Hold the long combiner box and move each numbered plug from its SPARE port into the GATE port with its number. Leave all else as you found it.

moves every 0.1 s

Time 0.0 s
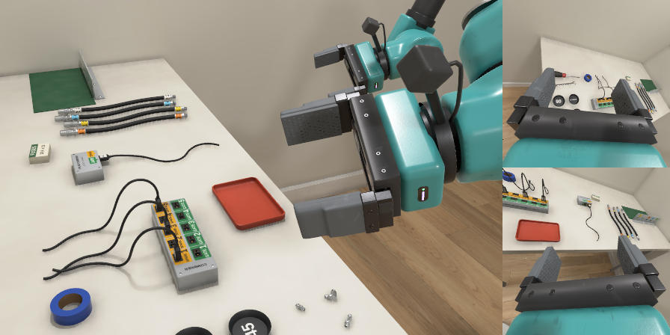C530 R535586492404527491478450584094 L507551344403525502494468595094

R500500500500500500460 L500500500500500500460
R497501497500499499460 L499503504500500499460
R491503494499497499460 L497507509499499498460
R485506489498494498460 L494511515499499497460
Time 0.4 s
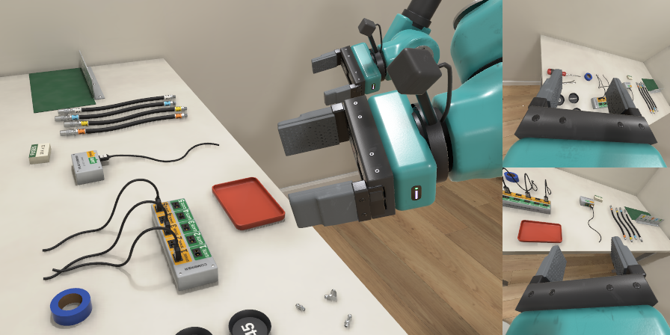C530 R533587490405528488475451584071 L506553346404527501493469595068

R480508486497491497460 L492514521499499497460
R474509480496489495460 L490519527498498495460
R468512476495487494460 L488524534497497493500
R463513473495485494460 L486527539497497493500
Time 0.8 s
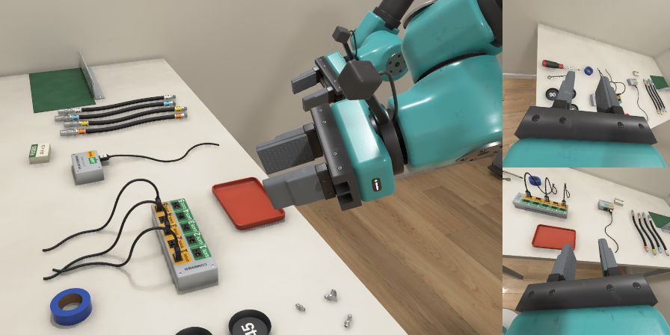C530 R522590482410532472460458581040 L502561357406533498488472595037

R463514473495484494461 L485527540497498493500
R463513472494484494500 L485527539497498492500
R463513472494484494500 L486528540498497492500
R464513473495485494500 L486528539498497493500
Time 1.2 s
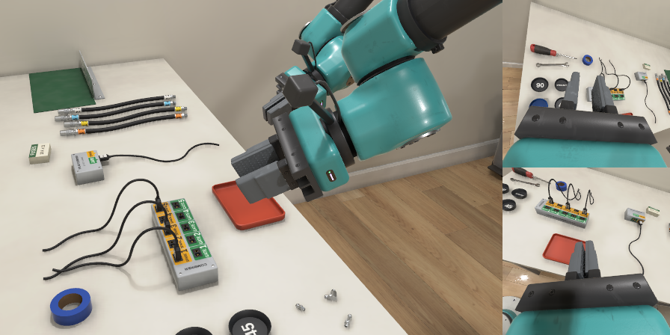C530 R505597469424537446436470570000 L495574376411544492480478595024

R462513472495485493500 L485528540497497493500
R464512472495485493500 L486527539497497492500
R464513473494484494500 L486528540497498492500
R465513474494485494500 L486528539497498493500
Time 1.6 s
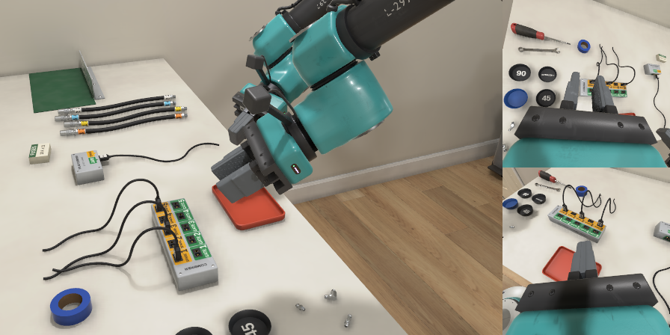C530 R489603456443538427418482555000 L488587393417554485474485595024

R464513473495485494500 L486528539498498493500
R465512473495485494500 L486527539498497493500
R464513473495485494500 L485528540497497492500
R468511477495487495500 L486527540497498492500
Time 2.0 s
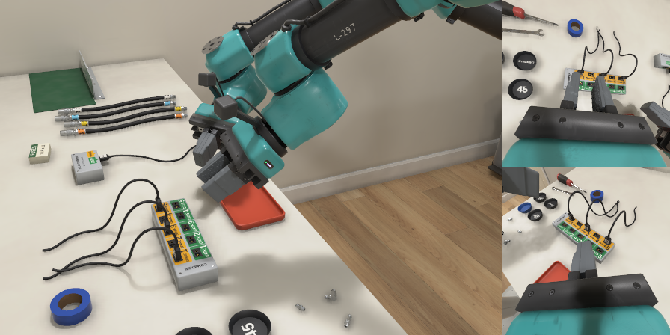C530 R476607446462537415408492538000 L483597408423561480469491595024

R473510480496489496500 L486527539498498493500
R480507485497491497500 L488524535498498494500
R485504489497494497500 L490519528498498495500
R491503494498497498500 L493515522499498496500
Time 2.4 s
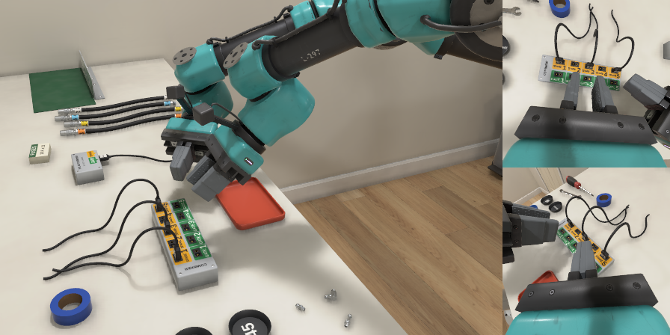C530 R466611439477535409403500524000 L477608424431568475464499593024

R496501497499499500500 L495511516499499497500
L496507510
hold
hold
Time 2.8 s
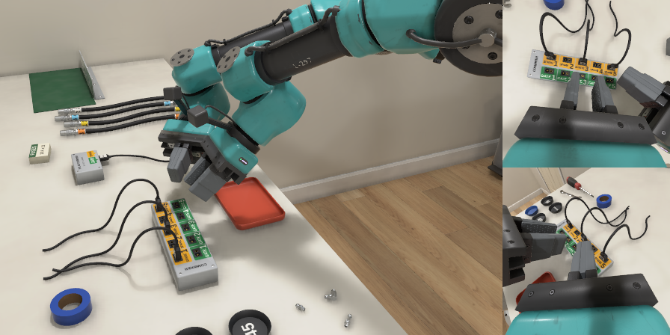C530 R465611438478534409403500524000 L475611428433569474464500593024

hold
L500500500
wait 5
R499504498 L496503498
R498509494 L490506494
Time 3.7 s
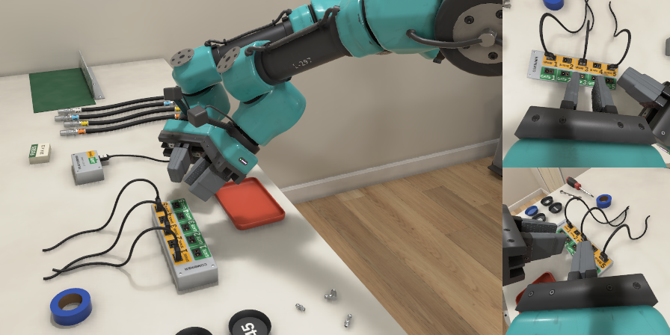C530 R465611438478534409403500524000 L475611428433569474464500593024

R498516489 L482509489
R497522486 L476511487
R496522487 L475510487500501499500
R497517490 L480504491
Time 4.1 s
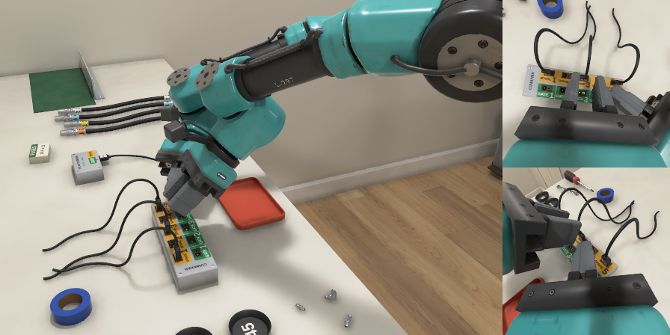C530 R464620433478534409403500524000 L466615423433570474464500593024

R499513494 L488503495
R500511498 L496504499
R500509500 L500504500
R501510499 L500504500
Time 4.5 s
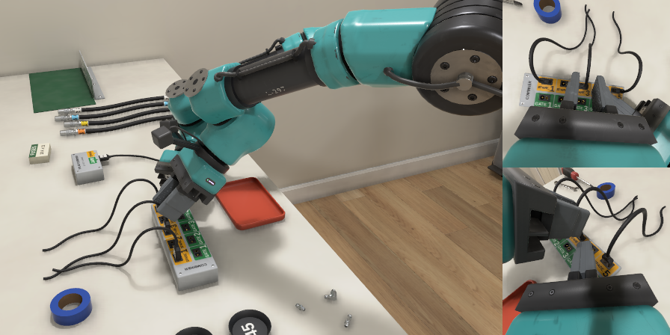C530 R464624431477534409403500524000 L463616421433570475465500594024

R502513499
R503518498
R503519498
hold
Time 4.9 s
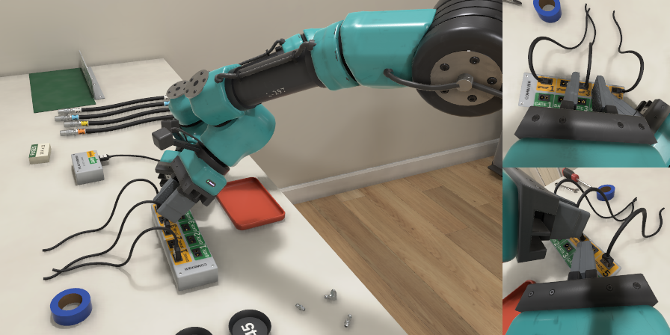C530 R464624431477532408403499524000 L463617421433570475465500594024

hold
R503520498 L498503499
R503521497 L497507499
L496510499500500501500
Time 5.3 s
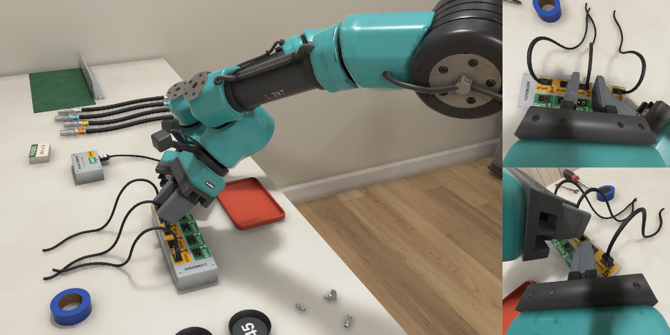C530 R464624431477531408403499524000 L462618421433570475465500594024

R503522497 L495511499
L495510498500500500500
L496509498
L498507499
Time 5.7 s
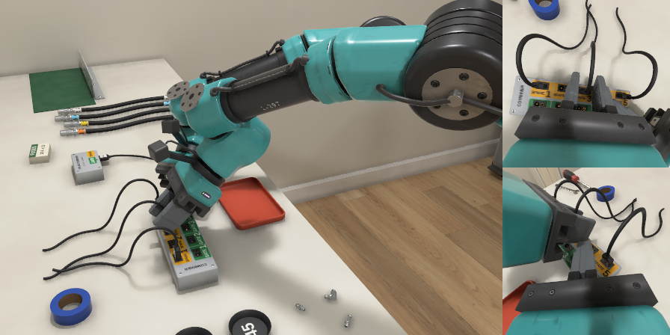C530 R464624431477531408403499524000 L461622420433569475465500593024

L499504500
L499501501
L499501501500500500476
hold
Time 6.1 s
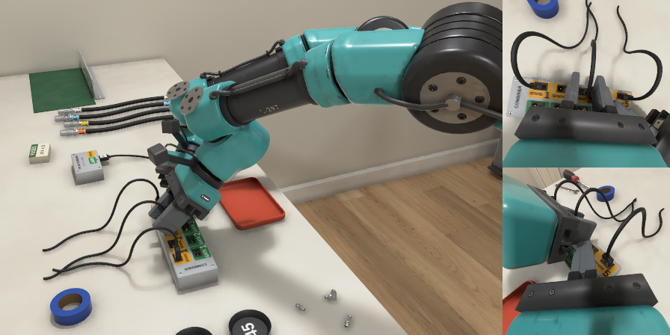C530 R464624431477531408403499524000 L460623420433569475465500594023

hold
L499500500
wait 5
L498500500
hold
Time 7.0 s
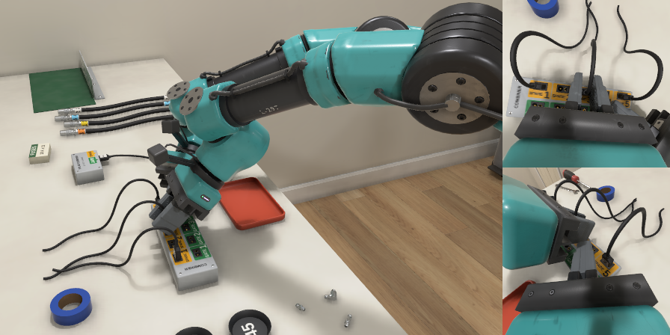C530 R464624431477531408403499524000 L460623420433570475465500594016

hold
L498496500
L498493500
L498489500
L498485500
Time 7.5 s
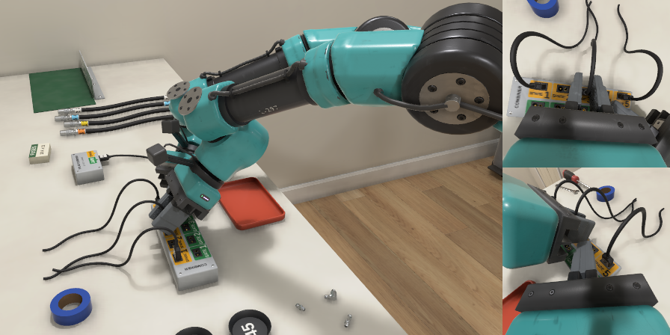C530 R464624431477531408403499524000 L460623420433570475465500594016

L498483500
L498484500
L500494500
L500496500
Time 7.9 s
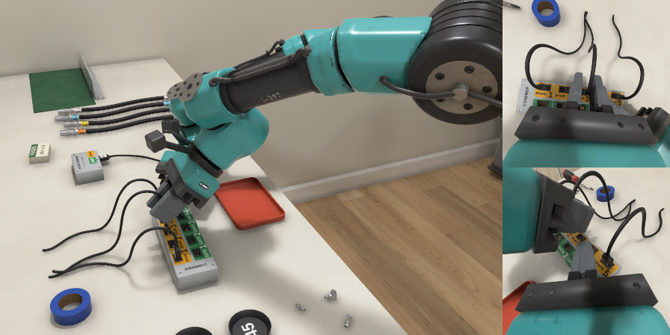C530 R464624431477531408403499524000 L460617420433569475465500594016

hold
hold
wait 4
L500502500
hold
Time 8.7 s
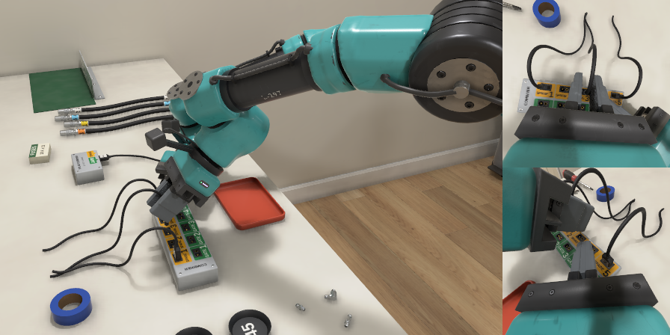C530 R464624431477531408403499524000 L460617420433569475465500594016

hold
L499500500
hold
L502500497
L507500493
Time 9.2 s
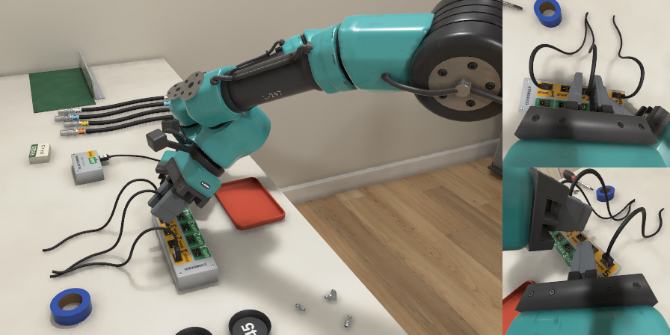C530 R464624431477531408403499524000 L461617420433569475465500593016

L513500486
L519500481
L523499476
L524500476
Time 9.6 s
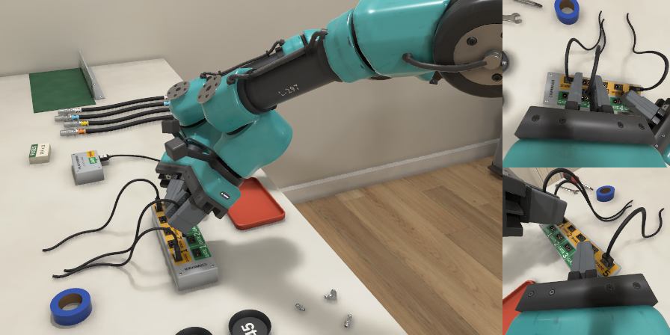C530 R464624431477531408403499524000 L470616411432569475465500594016

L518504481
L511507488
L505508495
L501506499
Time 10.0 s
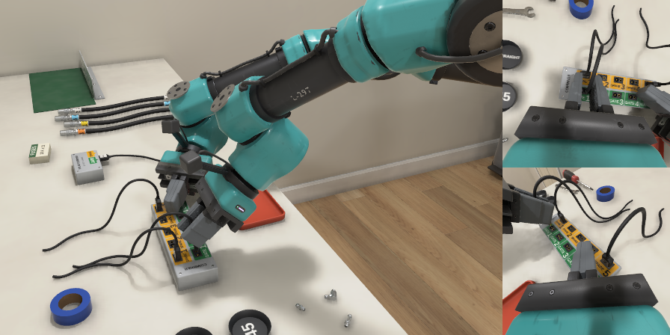C530 R464624431477531408403499524000 L475619406433569475465500594016

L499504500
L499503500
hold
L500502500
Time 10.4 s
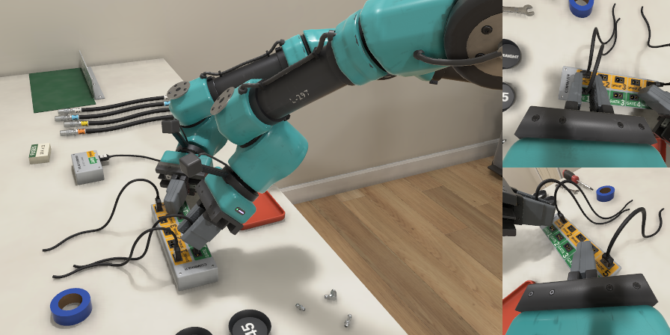C530 R464624431477531408403499524000 L474620406433569475465500594016

hold
L499501500
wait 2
L500501501
L501501501
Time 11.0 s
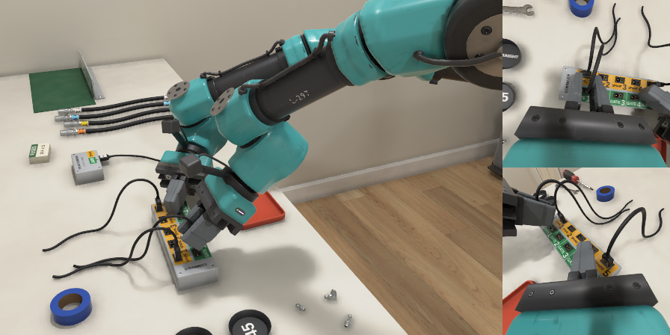C530 R464624431477531408403499524000 L474620406433569475465500594016

L501502501
L500503500
L499505500
L499506500
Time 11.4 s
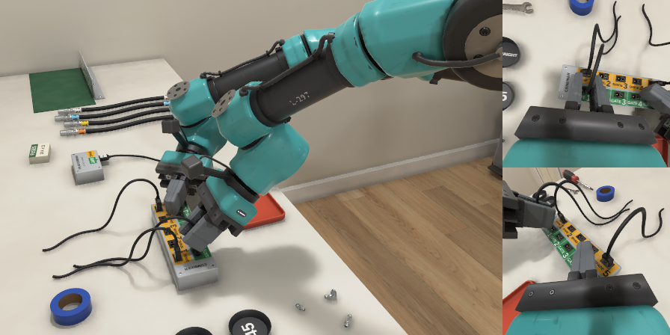C530 R464624431477531408403499524000 L475621407433569475465500594016

L499506500
L499507500
hold
hold
